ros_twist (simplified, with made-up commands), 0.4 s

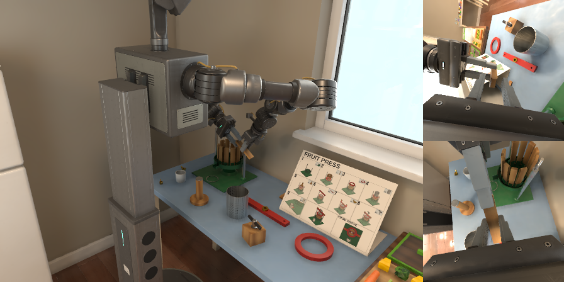R 410 -125 1036, 0 52 -86, 100 0 0, 23. L 410 -77 1056, 0 -86 -51, 0 51 -86, 35. Base. Camera -642 -1034 1667, 62 67 -40, 74 -68 1

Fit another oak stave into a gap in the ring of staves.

right_twist: {linear: {x: 0.000, y: 0.000, z: 0.000}, angular: {x: 0.00, y: 0.00, z: 0.00}}
right_gripper: {position: 0.000}
left_twist: {linear: {x: 0.000, y: 0.001, z: 0.001}, angular: {x: 0.00, y: -0.01, z: 0.00}}
left_gripper: {position: 0.000}
cmd_vel: {linear: {x: 0.000, y: 0.000}, angular: {z: 0.000}}
